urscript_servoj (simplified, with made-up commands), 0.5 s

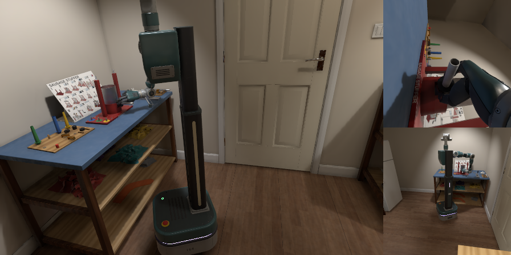R joints -24 87 -56 86 -108 -79 129, 319 -497 841, 88 -26 -39, 43 80 43, 48, tips 15 15 124, 24 78 125, 6 78 125, -10 41 56, -22 41 51. Torso joints 739. Base. Camera 88 1136 1349, -15 -89 -43, -98 19 -7
servoj([-0.4276, 1.5116, -0.9820, 1.4926, -1.8862, -1.3745, 2.2509])
rq_move(128)
set_thumb([0.015, 0.015, 0.124])
set_index([0.024, 0.078, 0.125])
set_middle([0.006, 0.078, 0.125])
set_ring([-0.010, 0.041, 0.056])
set_little([-0.022, 0.041, 0.051])
set_torso([0.739])
set_base([0.000, 0.000, 0.0000])

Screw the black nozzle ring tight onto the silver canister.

servoj([-0.4152, 1.7780, -0.9917, 1.8950, -1.4205, -0.8937, 1.3700])
rq_move(108)
set_thumb([0.015, 0.011, 0.124])
set_index([0.024, 0.081, 0.125])
set_middle([0.006, 0.082, 0.125])
set_ring([-0.010, 0.040, 0.062])
set_little([-0.021, 0.040, 0.056])
set_base([0.000, 0.000, 0.0002])
